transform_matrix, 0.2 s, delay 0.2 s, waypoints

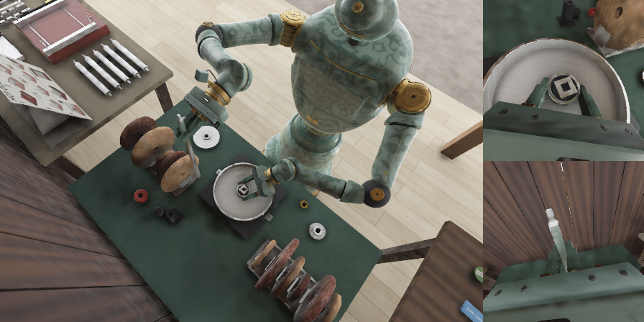R 710 -139 450, 96 1 -27, 1 -100 -1, 12. L 601 -4 46, 66 -42 -62, -53 -85 1, 55. Base. Camera 867 194 1018, -33 -27 -90, -68 73 3
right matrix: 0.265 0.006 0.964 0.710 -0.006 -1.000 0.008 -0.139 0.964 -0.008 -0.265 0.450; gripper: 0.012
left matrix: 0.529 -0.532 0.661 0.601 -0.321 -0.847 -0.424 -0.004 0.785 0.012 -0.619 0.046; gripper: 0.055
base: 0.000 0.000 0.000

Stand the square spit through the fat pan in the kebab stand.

right matrix: 0.263 0.009 0.965 0.709 -0.009 -1.000 0.012 -0.139 0.965 -0.012 -0.263 0.452; gripper: 0.000
left matrix: 0.528 -0.532 0.662 0.600 -0.320 -0.847 -0.424 -0.004 0.787 0.012 -0.617 0.037; gripper: 0.074
